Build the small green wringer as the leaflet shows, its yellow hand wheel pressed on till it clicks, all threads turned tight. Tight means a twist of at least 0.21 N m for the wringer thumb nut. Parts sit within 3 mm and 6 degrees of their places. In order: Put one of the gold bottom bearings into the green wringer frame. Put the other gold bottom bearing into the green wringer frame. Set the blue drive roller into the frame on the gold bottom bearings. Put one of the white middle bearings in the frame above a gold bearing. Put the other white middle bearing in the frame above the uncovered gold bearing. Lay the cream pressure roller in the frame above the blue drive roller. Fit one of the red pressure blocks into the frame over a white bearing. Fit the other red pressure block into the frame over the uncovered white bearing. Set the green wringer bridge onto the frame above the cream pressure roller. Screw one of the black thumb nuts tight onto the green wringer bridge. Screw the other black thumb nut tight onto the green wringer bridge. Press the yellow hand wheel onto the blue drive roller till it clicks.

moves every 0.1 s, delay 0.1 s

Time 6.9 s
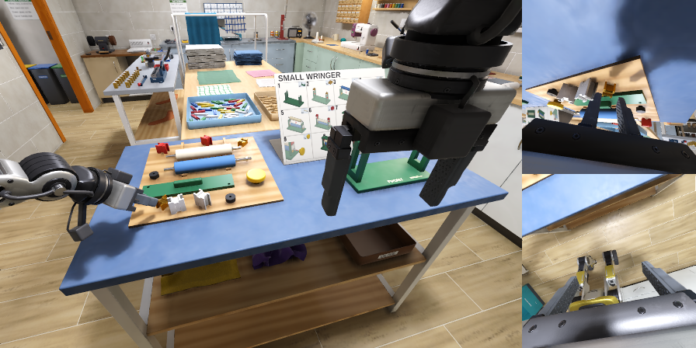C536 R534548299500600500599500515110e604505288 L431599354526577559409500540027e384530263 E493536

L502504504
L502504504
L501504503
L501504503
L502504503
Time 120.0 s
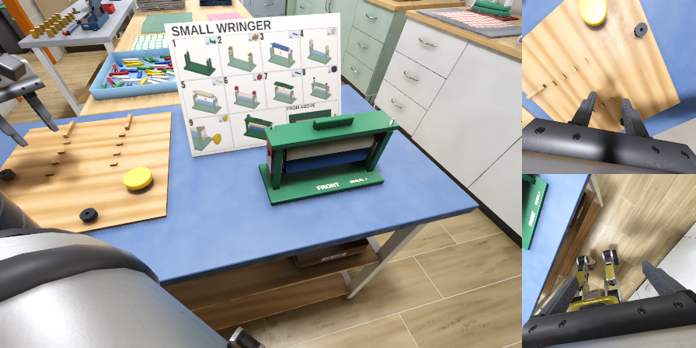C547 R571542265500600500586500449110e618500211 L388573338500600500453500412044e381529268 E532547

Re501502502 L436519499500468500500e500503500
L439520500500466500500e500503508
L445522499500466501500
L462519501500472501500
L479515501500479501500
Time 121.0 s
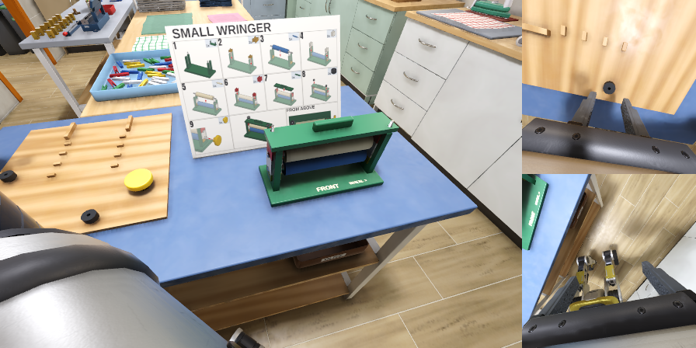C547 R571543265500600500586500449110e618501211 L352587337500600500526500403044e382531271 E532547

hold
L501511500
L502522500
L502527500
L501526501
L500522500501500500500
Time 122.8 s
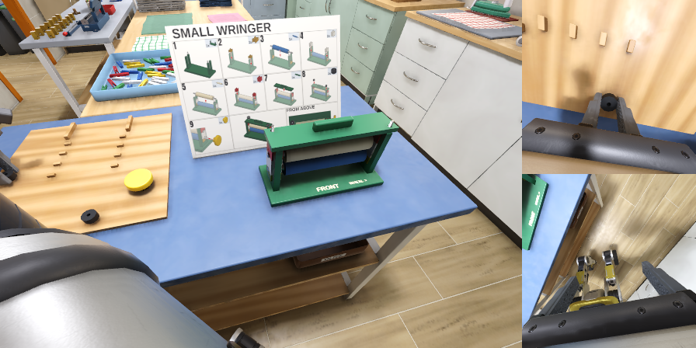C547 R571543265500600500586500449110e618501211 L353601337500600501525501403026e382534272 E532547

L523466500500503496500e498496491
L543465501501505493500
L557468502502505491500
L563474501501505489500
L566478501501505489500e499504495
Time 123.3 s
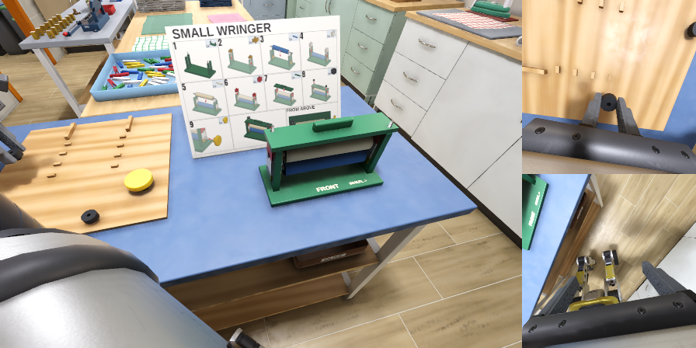C547 R571544265500600500586500449110e618501211 L372584338510599502518500402026e381532267 E532547

L567480502501504489500e499505499
L568482502501504490500e500504504
L568484501500504491500e501504509
L568485502500504492500
L568485502501504492500
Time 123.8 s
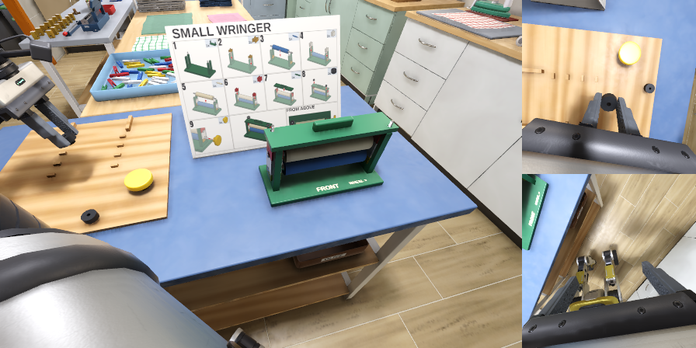C547 R571543265500600500586500449110e618501211 L407574339526596503511500401026e381534267 E532547

L568486501501504493500
L568487501500504494500e506500529
L568488502499504495500e508501536
L568488502500504496500e512499540
L567489501500504498500e516497543
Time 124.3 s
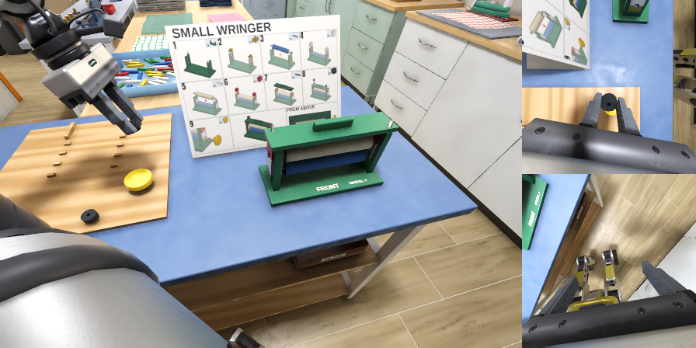C547 R571543265500600500586500449110e618501211 L443567341536593501503500400026e383533280 E532547

L566490501500504499500
L566490501500504499500
L565491501500504500500
L565491502500504502500
L565492502500504503500
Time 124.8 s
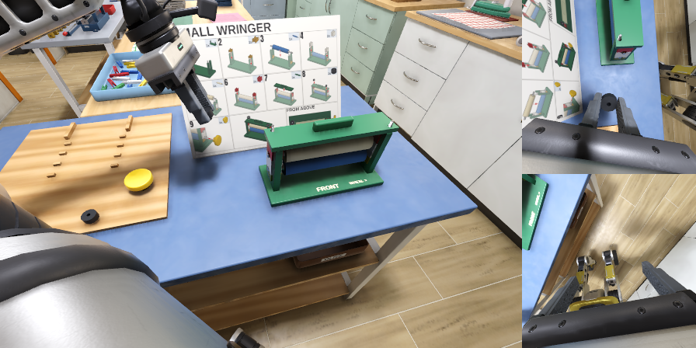C547 R571543265500600500586500449110e618501211 L478562342536593498496499400026e396531306 E532547

L566493501501504503500e555490544
L565494501501504504500
L564494501501504506500
L565495501501504507500
L565496501502504507500
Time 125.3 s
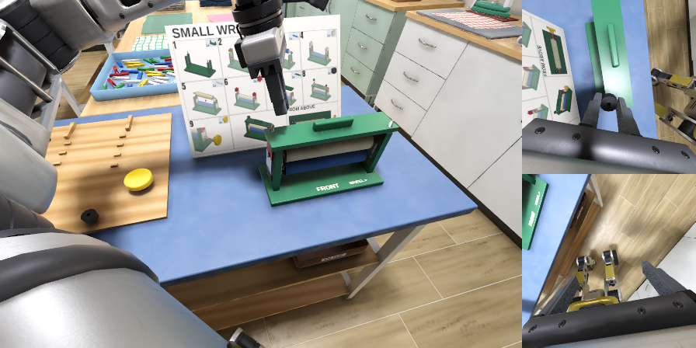C547 R571543265500600500586500449110e618501211 L513558344527596496488499401026e426526330 E532547

L565497501502504508500
L564499502503505509500
L563501502503505509500
L558503502503505509500
L553505502502505509500
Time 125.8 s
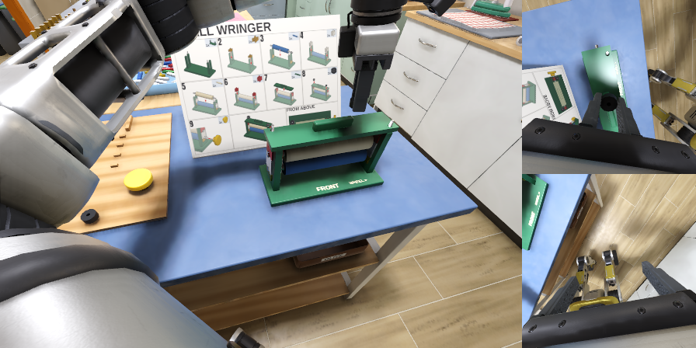C547 R571543265500600500586500449110e618501211 L547558345510599497481499402026e468520334 E532547

L542509502502505507500
L530514502502504505500
L517513502502503503500
hold
hold
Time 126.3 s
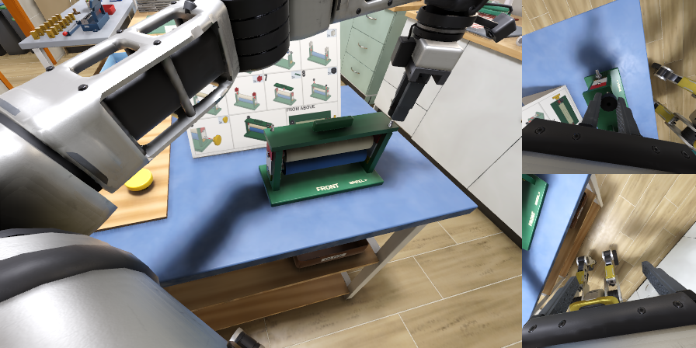C547 R571543265500600500586500449110e618501211 L564563346499600500474500403026e497519322 E532547

hold
L500500500
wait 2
L500502500500500499500
L500505500
L500506500
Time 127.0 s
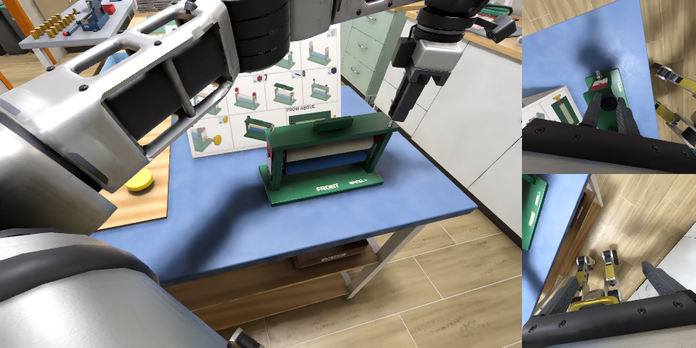C547 R571543265500600500586500449110e618501211 L564563346500600500474500404026e496519323 E532547

L500505501
L500505500
L500505500
L500505500
L500504500
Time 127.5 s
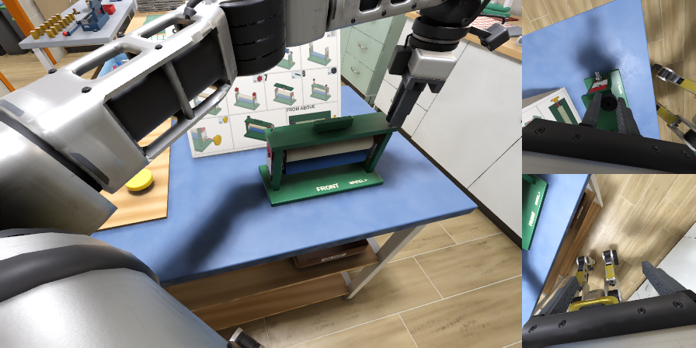C547 R571543265500600500586500449110e618501211 L564566346501600500474500403026e496521323 E532547

hold
L500501500
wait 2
L500501500500511500500
L500501500500524500500
L500501500500537500500
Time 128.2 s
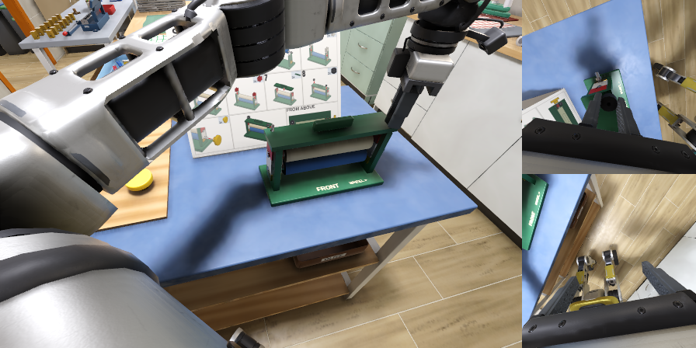C547 R571543265500600500586500449110e618501211 L564567346500600500468500405026e496521323 E532547

L500501500500547500500
L500501500500553500500
L500501500500554500500
L501501500500553500500
L501501500500553499500
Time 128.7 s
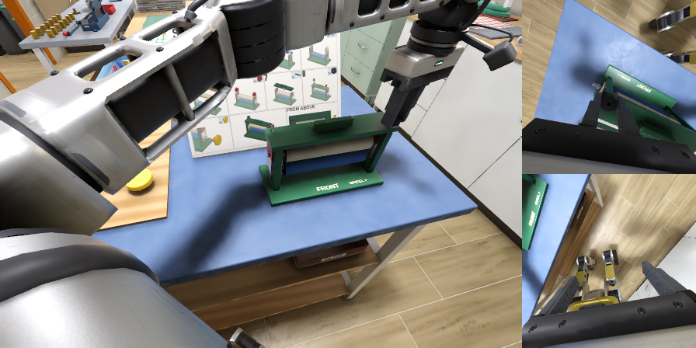C547 R571543265500600500586500449110e618501211 L564567346500600500408500460026e496522324 E532547

L501501501500553499500
L501501501501554500500
L501501501501554499500
L501501501500553499500
L502501500500553499500
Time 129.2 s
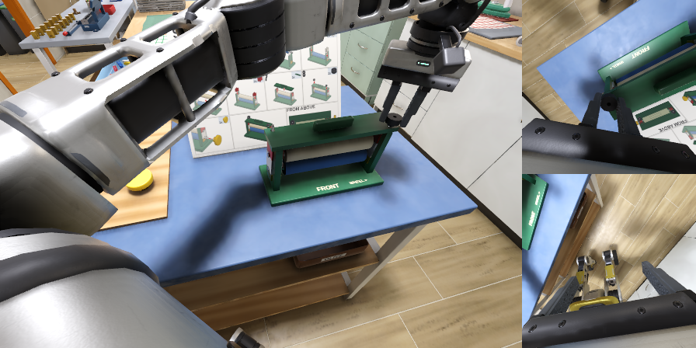C547 R571543265500600500586500449110e618501211 L564567346500600500416500554026e496522324 E532547

L502501500500554499500
L502501500500554499500
L502501500500553499500
L502501500500553499500
L502501500500554499500
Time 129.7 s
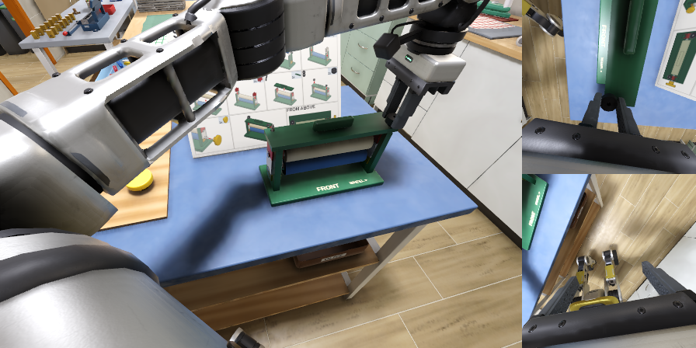C547 R571543265500600500586500449110e618501211 L563567346500600500497500600026e496522324 E532547

L502501499500554499500
L502501499500554499500
L502501499500554499500
L502501499500553499500
L502501499500553499500
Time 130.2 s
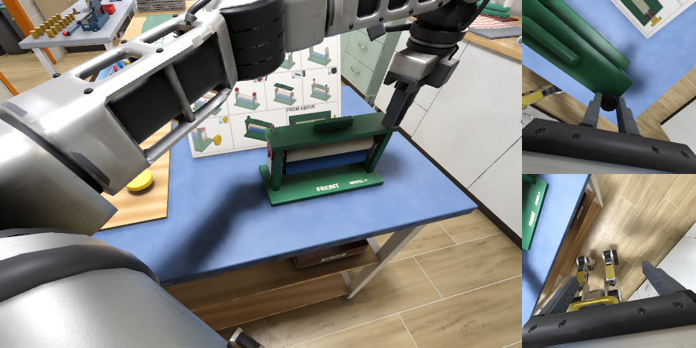C547 R571543265500600500586500449110e618501211 L563567347500600500582500558026e496522324 E532547

L502501499500554499500
L501501499500554499500
L501501499500554499500
L501501499500554499500
L501501499500552499500
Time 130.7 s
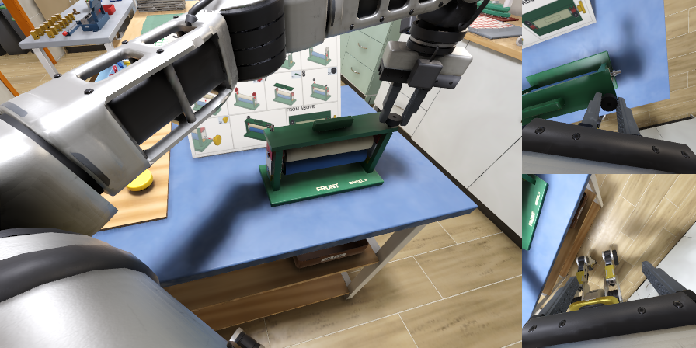C547 R571543265500600500586500449110e618501211 L564567347500600500594500465026e496523324 E532547

L501501499500542499500
L501501499500531500500
L500501499500517500500
hold
hold
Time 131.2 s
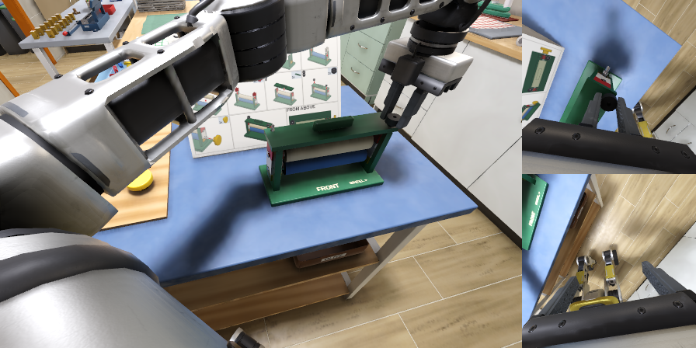C547 R571543265500600500586500449110e618501211 L564567347500600500552500414026e496523324 E532547

hold
L500501499500497500510
L500501499500493500500
L500501499500487500500
L500500501500479500500
